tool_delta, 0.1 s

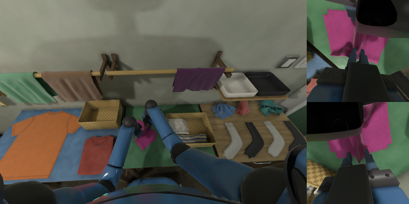R -39 802 408, -11 99 -11, -72 0 69, 40. L -106 798 339, 11 99 12, 72 0 -70, 13. Base. Head -3 52. Camera 1626, 0 78 62, 100 0 0

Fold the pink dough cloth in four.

R500500499 L500501499500500500508 B500500500
